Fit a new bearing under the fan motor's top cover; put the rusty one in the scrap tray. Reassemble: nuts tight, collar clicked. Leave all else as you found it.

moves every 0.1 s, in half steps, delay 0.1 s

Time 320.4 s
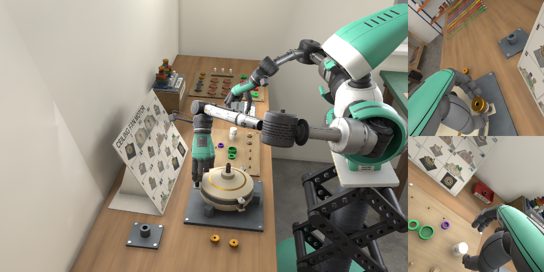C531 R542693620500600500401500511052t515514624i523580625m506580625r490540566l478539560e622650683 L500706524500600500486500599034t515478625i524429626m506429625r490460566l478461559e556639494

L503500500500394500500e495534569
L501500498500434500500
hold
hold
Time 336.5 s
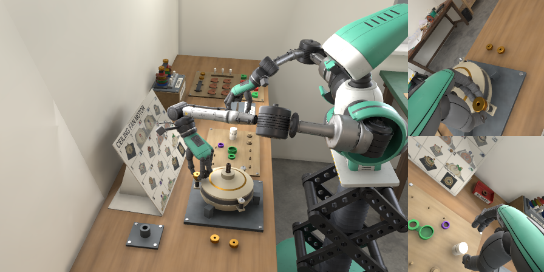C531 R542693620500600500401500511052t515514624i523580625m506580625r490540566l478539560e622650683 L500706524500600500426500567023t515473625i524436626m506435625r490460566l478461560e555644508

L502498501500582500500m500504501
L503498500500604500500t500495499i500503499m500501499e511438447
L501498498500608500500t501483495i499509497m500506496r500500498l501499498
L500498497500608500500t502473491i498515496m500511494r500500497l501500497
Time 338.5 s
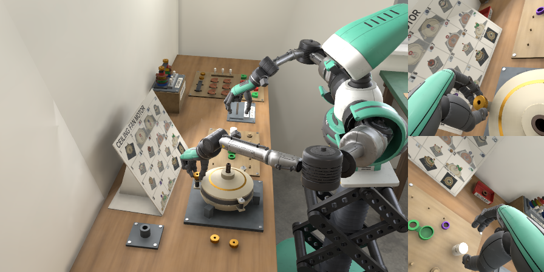C531 R542693620500600500401500511052t515514624i523580625m506580625r490540566l478539560e622650683 L499706523499600500560501420017t520470624i524434626m505441624r490458556l478458551e576643450

L504498501500488500500
hold
hold
L502498501500512494500
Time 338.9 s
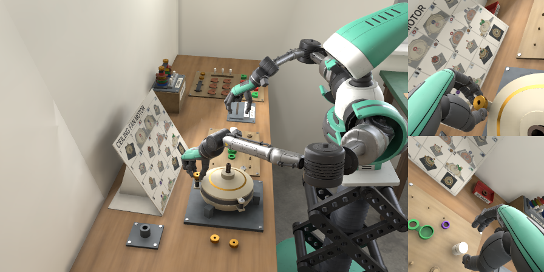C531 R542694620500600500401500511052t515514624i523580625m506580625r490540566l478539560e622650683 L499706523498600500568501427017t518469624i524435626m505440625r490457556l478458551e577641450

L502498501501524493500t496472489
L505498504501528496500
L509498505500528497500
L510498506500526497500t499472488i497522492m501511495
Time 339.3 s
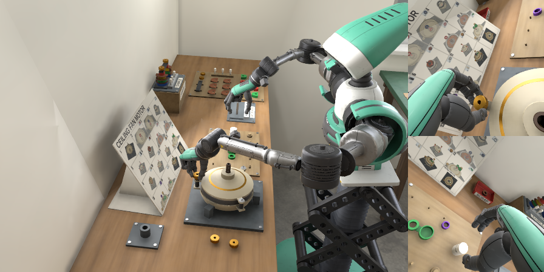C531 R542693620500600500401500511052t515514624i523580625m506580625r490540566l478539560e622650683 L499706523500600500558500419015t515469624i524434626m505441624r490457556l478458551e576643451

L512498507501520498500t503473489i497523492
L515498507501512498500
L515498507500506497500
hold
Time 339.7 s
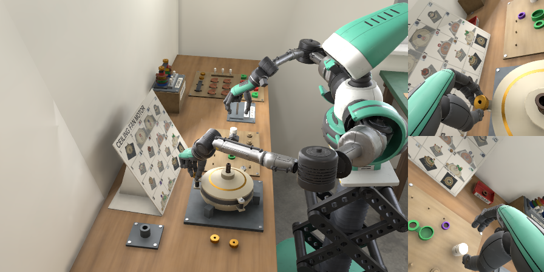C531 R541694620500600500401500511052t515514624i523580625m506580625r490540566l478539560e622650683 L498706523500600500547500412014t512467623i524435626m506442625r490457556l478458551e575644452

hold
L504496501500500500500
Lt505473489i496523491m500509496
hold
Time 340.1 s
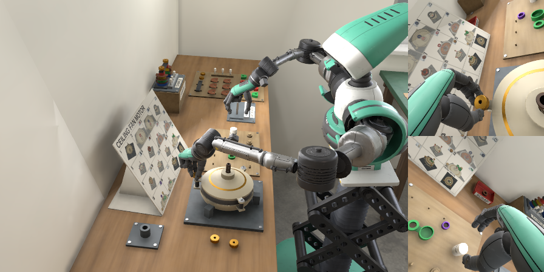C531 R542694620500600500401500511052t515514624i523580625m506580625r490540566l478539560e622650683 L498706523499600500547500412013t512467623i524435626m506442625r490457556l478458551e574645452

hold
L503498500500500500500
hold
hold
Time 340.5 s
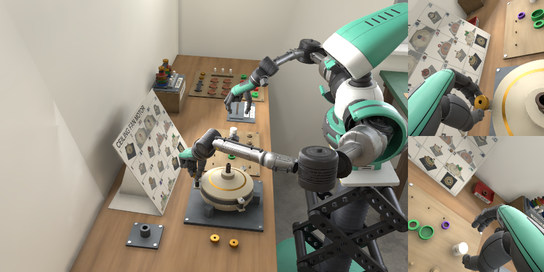C531 R542693620500600500401500511052t515514624i523580625m506580625r490540566l478539560e622650683 L498706523499600500547501412014t513468623i523434626m506443625r490457556l478458551e574645452

hold
L501498498500500500500
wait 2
Lt506472489i498524491m500508496
Lt505478492i498520494m500506497
Lt501491498i499508498m500502499
Lt499500500i498500500m500499500
Lt499501500i499499500m500498501
L502500501t499502499i499499499m500498500
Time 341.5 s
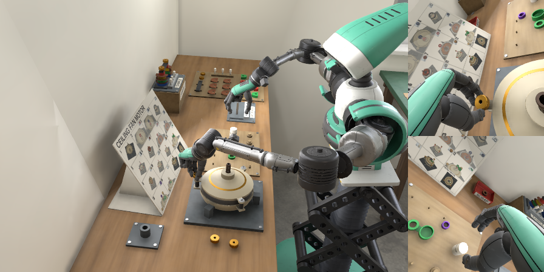C531 R542693620500600500401500511052t515514624i523580625m506580625r490540566l478539560e622650683 L498705523499600500547501412015t513469624i524433626m506442625r490457556l478458551e575645452

L502500501t499502500i499498500m500497500
Lt500505500i499496499m500493500r500500501l500500501
Lt501510500i500490499m500483500r500502503
Lt502510500i501492499m500480499r500503504l501502505
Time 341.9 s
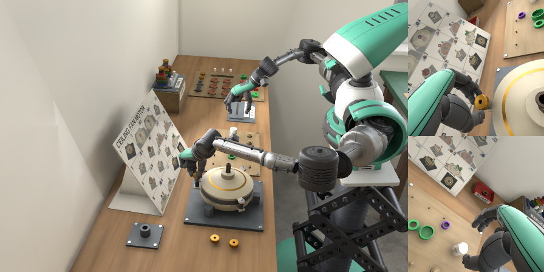C531 R542693620500600500401500511052t515514624i523580625m506580625r490540566l478539560e622650683 L498706523499600500547501412022t512471624i523430626m506439625r490457556l478458551e574645452

Li501497500m500489500r500503504l500501503
Lm500498500r500501506l501503504
Lt501501501i500502500m500503501l501502503
Ll501501503
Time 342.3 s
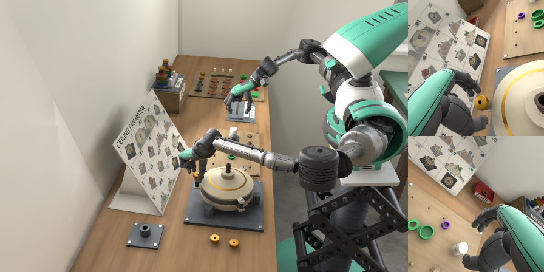C531 R542693620500600500401500511052t515514624i523580625m506580625r490540566l478539560e622650683 L498705523499600500547501412043t514481624i524424625m506422625r490460562l478460556e574645452

Lr500500502
L500496500
L507476501498502496500r500500501l500500501
L514456499
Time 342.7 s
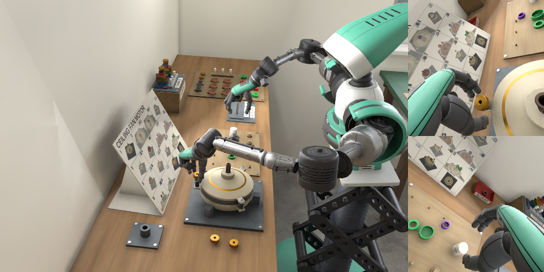C531 R542693620500600500401500511052t515514624i523580625m506580625r490540566l478539560e622650683 L499705523499600500547500412041t515481625i524425625m506425625r490460566l479461559e574645452

L520454470500500497500
L524468431501498498500
L526484407500494500500
L527498400500490500500e564506449
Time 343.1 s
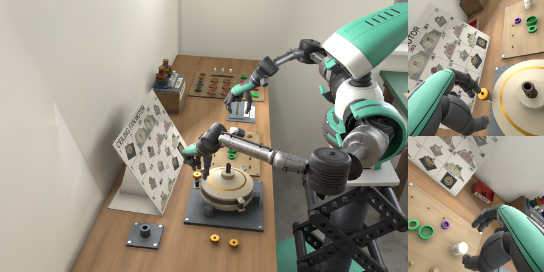C531 R542693621500600500401500511052t515514624i523580625m506580625r490540566l478539560e622650683 L503697514501600500547500412041t515481625i524425625m506425625r490460566l479462559e580643447

L525504398500490500500e564506455
L527504400498490499500
L527506400500488497500
L525508401501486498500
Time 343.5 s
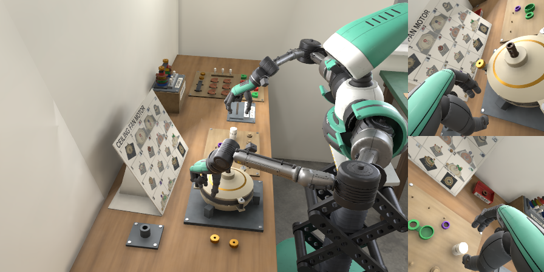C531 R542693620500600500401500511052t515514624i523580625m506580625r490540566l478539560e622650683 L509697492500600500554500416041t515481625i523425625m506425625r490460566l479462559e594645437

L522530411500488500500
L518554426498490499500
L512576455498492499500
L505586481
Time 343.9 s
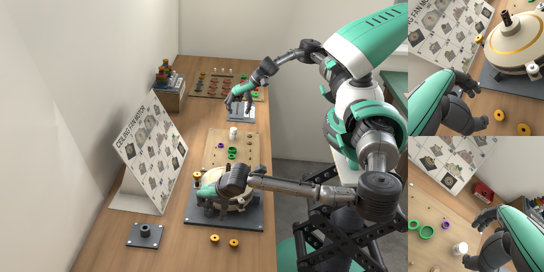C531 R542693620500600500401500511052t515514624i523580625m506580625r490540566l478539560e622650683 L514706474501600500562500421041t515481625i523425625m506425625r490460566l479462559e605649432

L501576496500498500500
L500558500
L500532500
L502510501
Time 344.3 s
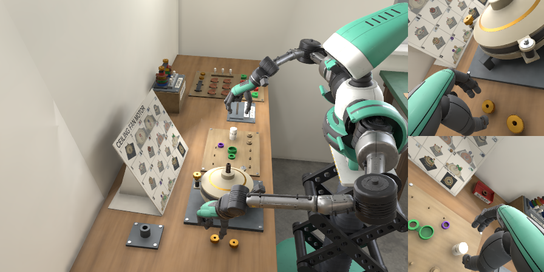C531 R542693620500600500401500511052t515514624i523580625m506580625r490540566l478539560e622650683 L515721473501600500563499422041t515481625i523425625m506425625r490460566l479462559e605652432

hold
hold
hold
hold
L502516501t500499500i500501500m501501500
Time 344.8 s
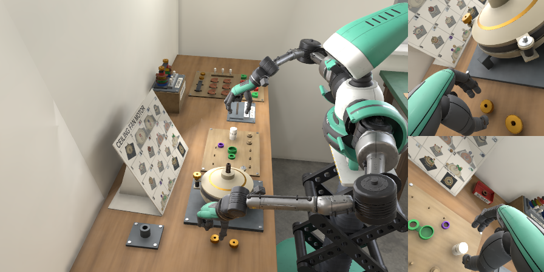C531 R542693620500600500401500511052t515514624i523580625m506580625r490540566l478539560e622650683 L515721473501600500563499422041t515481625i523425625m506425625r490460566l479462559e605652432

L503532503
L503536503m500501500
L502528501
L502514501
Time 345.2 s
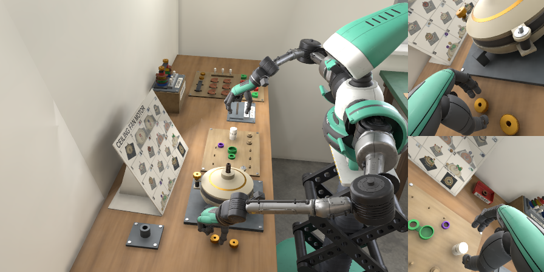C531 R542693620500600500401500511052t515514624i523580625m506580625r490540566l478539560e622650683 L515727473501600500563499422040t515481625i523425625m506426625r490460566l479462559e604653433

hold
hold
L501500498
Lt500497500i500502500m500503500
L500500500t500494500i500505500m500505500
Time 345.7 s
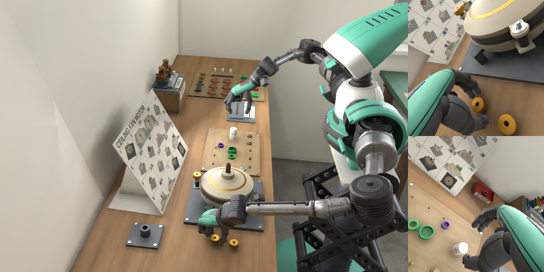C531 R542693620500600500401500511052t515514624i523580625m506580625r490540566l478539560e622650683 L515729473501600500563499422040t515481625i523426625m506426625r490460566l479462559e603653433

Lm500505500
Lt500495500i500504500m500505500
Lt500495500i500504500m500505500
Lt500495500i500504500m500505500
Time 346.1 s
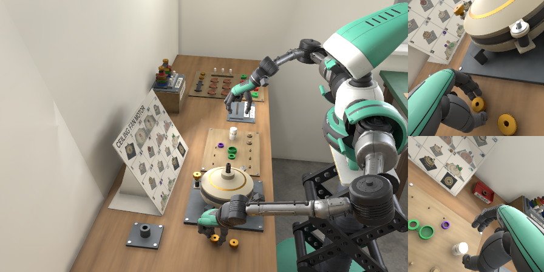C531 R542693620500600500401500511052t515514624i523580625m506580625r490540566l478539560e622650683 L515729473501600500563499422027t515474625i523431625m506432625r490460566l479462559e603653433

Lt500495500i500504500m500505500
Lt500500499i500505500m501500500
Li500505500m500500499
Lt500494499i500501500m500503499
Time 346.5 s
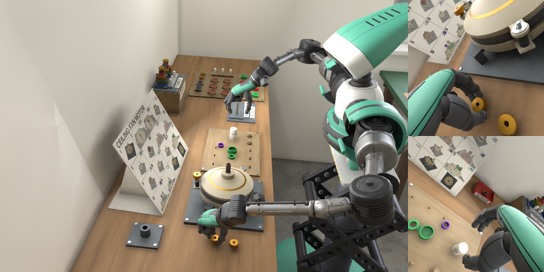C531 R542693620500600500401500511052t515514624i523580625m506580625r490540566l478539560e622650683 L515728473501600500563499422023t515473625i524436626m507434626r490460566l479462559e603653433

Lt501486497i500502499m500506498r500499498l500499499
Lt501485497r500500497l501500497
L500496500t501485496i499505498m500507497r500500497l501499497
L500474500i499506498m499508497r500500497
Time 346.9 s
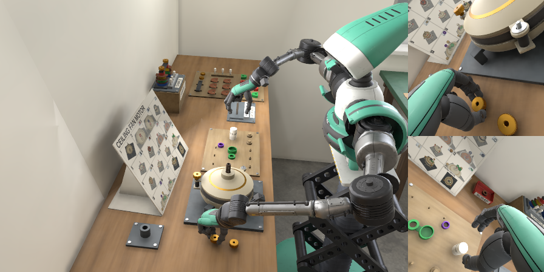C531 R542693620500600500401500511052t515514624i523580625m506580625r490540566l478539560e622650683 L515728473501600500563499422020t515470624i524435625m507435625r490460564l479461557e603653433

L500448500m499509497r500500497l501499498
L500424500r500500497l500500498
L502408501500496500500t501485496r500500497l500500498
L505400509500476500500t502483495i499507498m500510496r500499497l500500498
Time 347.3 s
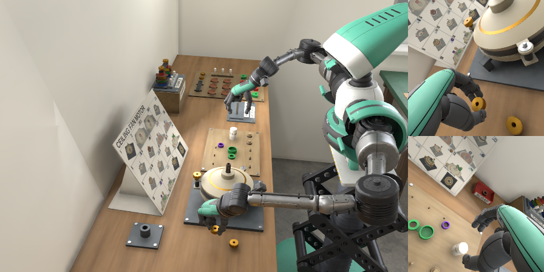C531 R542693620500600500401500511052t515514624i523580625m506580625r490540566l478539560e622650683 L515716473501600500563500422020t515470625i524436625m506435625r490460560l479460554e606652432

L512406523498454499500t502481494i499508498l500499498
L521426544498438499500m500511496r500499498l500499498
L528448560500430500500t502481494m499511496
L528464566500426503500r500499498l500499499
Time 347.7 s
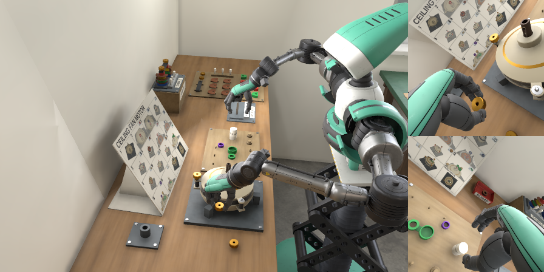C531 R542693620500600500401500511052t515514624i523580625m506580625r490540566l478539560e622650683 L518698480501600500586499449019t515470624i524436625m507435625r490459557l479459552e612651430

L528476566500424503500
L528482566502420501500e448484512
L530484570503412500500r499499499e418470526
L530482573502406501500e388454547
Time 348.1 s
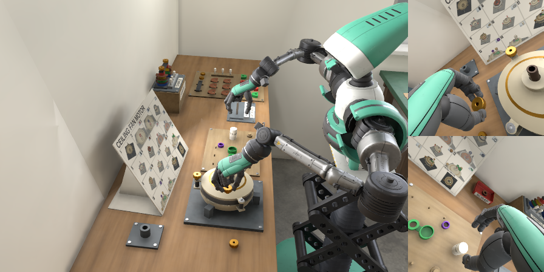C531 R542693620500600500401500511052t515514624i523580625m506580625r490540566l478539560e622650683 L525693495500600501600499504019t515470624i524436625m506435625r490458556l478459551e608649431

L532482574500404500500
L532482574498404499500
Re500502500 L532482577498404499500e378444614
L535484579500404497500e402420632
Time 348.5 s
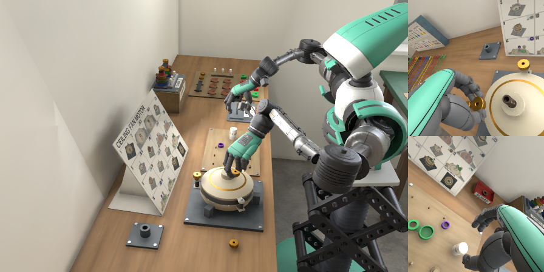C531 R542693620500600500401500511052t515514624i523580625m506580625r490540566l478539560e622650683 L531690511499600501573500568019t515470624i524436625m506435625r490457556l478458551e583640445

L537480581498404499500e433400639
L538480582498406499500e461400640
L537486578501420498500e482420624
L535494571500436497500e506420614
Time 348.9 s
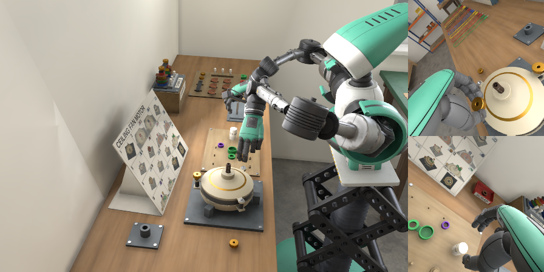C531 R542693621500600500401500511052t515514624i523580625m506580625r490540566l478539560e622650683 L539686528499600500514500599019t515470624i524436625m506435625r490457556l478458551e567621473

L531510560500448497500e538398629
L521540546501458498500e550410633
L511560530503468500500e538452610
L504560514e515488570
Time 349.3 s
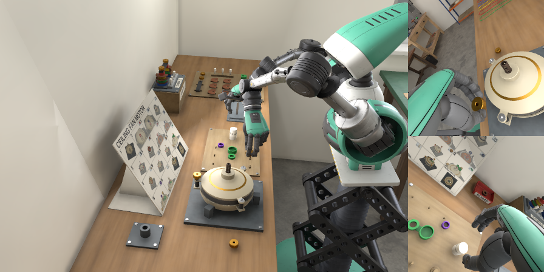C531 R542693620500600500401500511052t515514624i523580625m506580625r490540566l478539560e622650683 L544691540499600499479501598018t516470624i524437625m506435625r490457556l478458551e573603500

L499544502503496500500e501504533
L498522499e498504512
Lt500484495i498506498r500499500
Lt500488497i498504499m500509497
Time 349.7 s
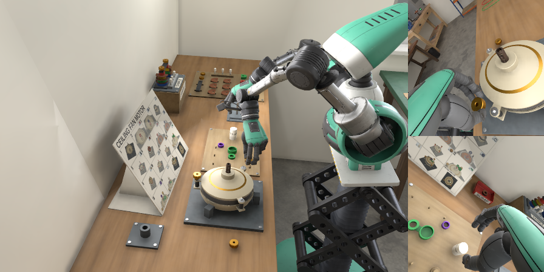C531 R542693620500600500401500511052t515514624i523580625m506580625r490540566l478539560e622650683 L544700541499600500474500597018t516470624i524437625m506435625r490457556l478458551e574602510

hold
Lm500509496
Lt500487496
L492502504
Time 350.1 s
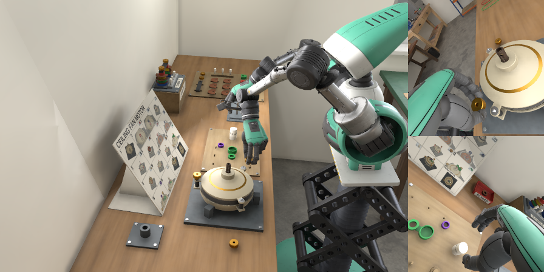C531 R542693620500600500401500511052t515514624i523580625m506580625r490540566l478539560e622650683 L545699541499600500475500597019t516470625i523437625m506436625r490457556l478458551e574602510

L481506510e483520501
L480512512
L487520510
L493520505
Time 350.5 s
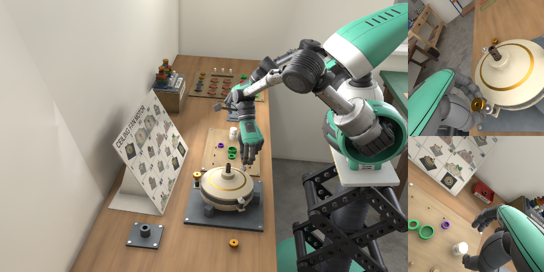C531 R542693620500600500401500511052t515514624i523580625m506580625r490540566l478539560e622650683 L541701543499600500474500597019t516470624i523437625m506436625r490457556l478458551e572605511

L500514500
L501506498
L501506498t499485496m500509497
Lt499483495i500505498
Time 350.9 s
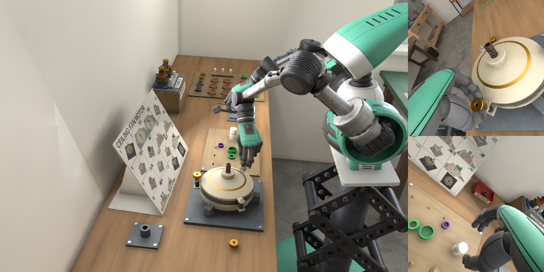C531 R542693620500600500401500511052t515514624i523580625m506580625r490540566l478539560e622650683 L541704544499600500475500597019t516471624i523437625m506436625r490457556l478458551e570607512

hold
Lt499486496
L504500501500510500500
L506500502500522500500e496502486
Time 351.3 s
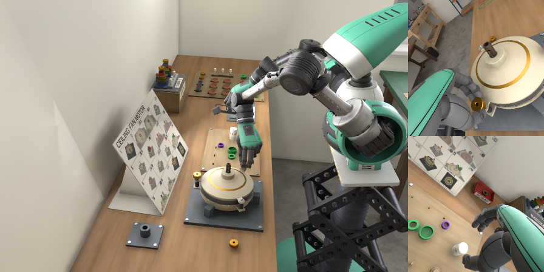C531 R542693620500600500401500511052t515514624i523580625m506580625r490540566l478539560e622650683 L541704543499600500475500597019t516470624i524437625m506436625r490457556l478458551e570607512

L507500501501540498500t499484496m500510496e487510466
L510500501501556498500t498483495i499507498m500511495e481518451
L510500501500578500500t498482494e477528434
L510500501500598500500t497482494e484526426
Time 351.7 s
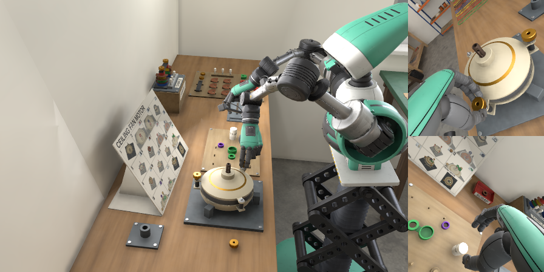C531 R542693620500600500401500511052t515514624i523580625m506580625r490540566l478539560e622650683 L541704543500600501509499600018t517470625i524436625m507436625r490457556l478458551e568609506

L508498499500610500500i498508498
L507498498498612499500
L507500498498612499500
L505500497498612499500e531492411
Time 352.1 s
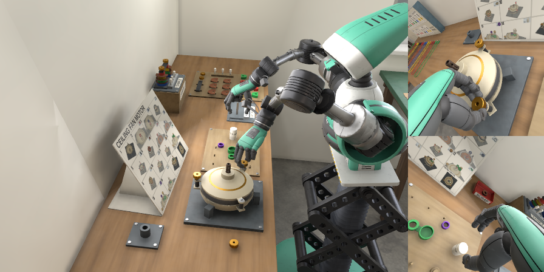C531 R542693621500600500401500511052t515514624i523580625m506580625r490540566l478539560e622650683 L541704543500600501577499563018t517469624i524436625m507435625r490457556l478458551e568610490

L507500498498612499500t496484495m499512495e527528381
L507498498501612498500e527582353
L504500498501610498500e537604351
L503500497500608500500
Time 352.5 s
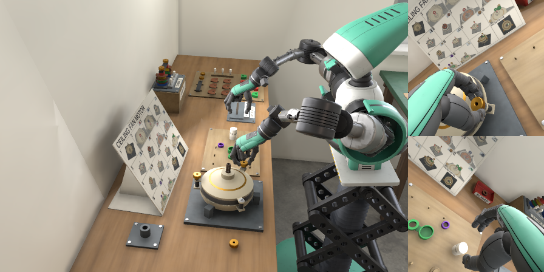C531 R542694621500600500401500511052t515514624i523580625m506580625r490540566l478539560e622650683 L542704543502600500599498486018t514469624i523436625m506434625r490457556l478458551e573617466

L503500497500598500500
L503500497500584500500
L500500497500576500500t500484495m500513495
L498500499501572498500e509520484
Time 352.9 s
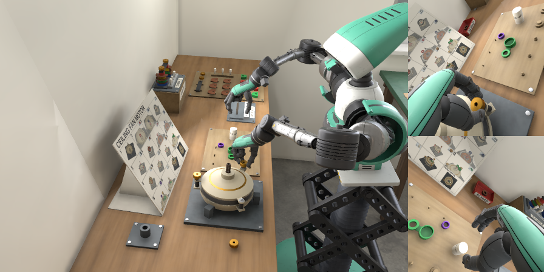C531 R542693621500600500401500511052t515514624i523580625m506580625r490540566l478539560e622650683 L542704543501600499568499427018t513469624i523437625m506434625r490457556l478458551e582628450

L498500499501572498500e497540487
L500500500501570498500t502482495i499506498
L499500502501574498500
L499500502501584498500
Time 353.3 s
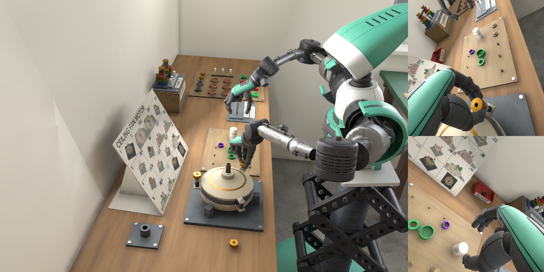C531 R542693620500600500401500511052t515514624i523580625m506580625r490540566l478539560e622650683 L542704543501600499523499403018t514470625i523438625m507435625r490457556l478458551e582634447

L500498503501594498500t501483495i500504499m499510496
L499498504501602498500t500481494i500505498m499511496e447518554
L500498506501608498500
L499498507500612500500e440512580
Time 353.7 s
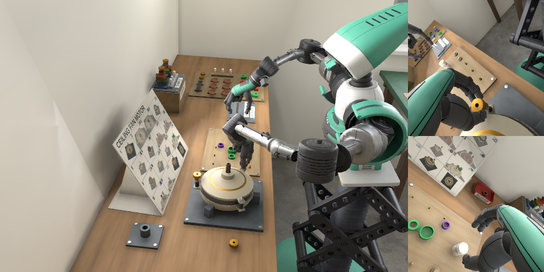C531 R542693620500600500401500511052t515514624i523580625m506580625r490540566l478539560e622650683 L541704542500600499454499411018t516471625i524438625m507437625r490457556l478458551e573640454

L499498507500612500500i499504499
L501498508500612500500e453502591
L501498508498612499500
L504498508497612500500e469494586
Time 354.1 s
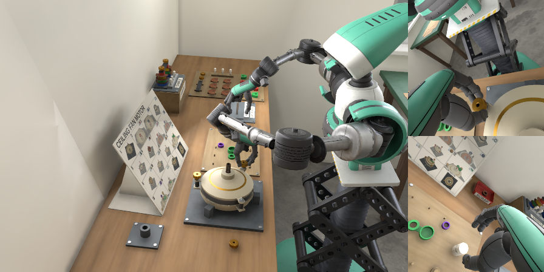C531 R542693620500600500401500511052t515514624i523580625m506580625r490540566l478539560e622650683 L541705542500600500404500474018t518471625i524438625m507438625r490457556l478458551e562642471

L504498508499610502500t495480494m499509496e477492577
L504498508497612500500e486486567
L505496509497612500500e491472563
L506498508497612500500e499462548
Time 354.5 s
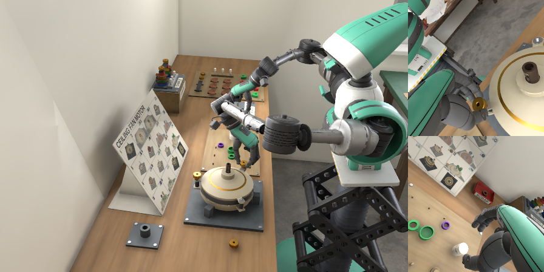C531 R542693620500600500401500511052t515514624i523580625m506580625r490540566l478539560e622650683 L541705543500600500415499553018t519470625i524437625m506437625r490457556l478458551e557641486

L505496507499602502500t493482494i498508498e504458532
L506492505499562502500e506462521
L506490505499522502500e505472512
Le502486510
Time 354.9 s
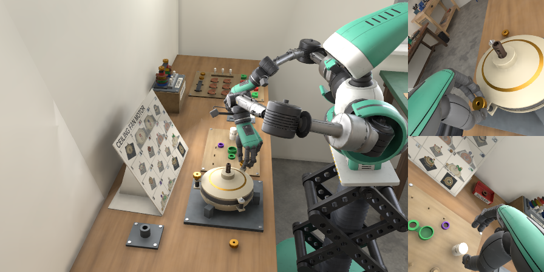C531 R542694620500600500401500511052t515514624i523580625m506580625r490540566l478539560e622650683 L541704543499600501457499590018t518469625i524436626m506436625r490457556l478458551e557633493

Lt492483494i499509497m500511495
hold
hold
L507494504500492500500t495488496i499506498m500509496
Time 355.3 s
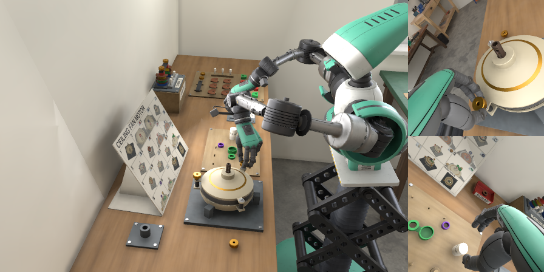C531 R542693620500600500401500511052t515514624i523580625m506580625r490540566l478539560e622650683 L541704543500600500458500591018t517469625i525436625m507435625r490457556l478458551e558631494

L507496504500480500500t499497499i499501500m500503499
L506496505499462502500t501500500i500499500m499500500
L505498504500446503500t500501500i500498500m499499500e498510493
L502500501500422503500t500501500i500498500m500498500e500510482
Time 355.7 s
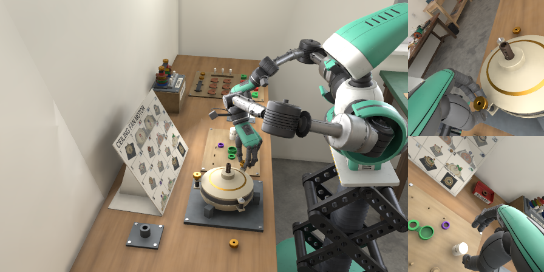C531 R542693620500600500401500511052t515514624i523580625m506580625r490540566l478539560e622650683 L542704543500600500440500580022t518471625i525434626m506435625r490457556l478458551e557633494

L500500497500400503500t499502500i499499500m500497500
L498500496500390503500t499506500i499495500m500494500r500501502l500501501e507510448
L498500496502388501500t499507499i499496500r500502503e513502438
L501500496500388500500t499506499m500497500r500502507l501502505
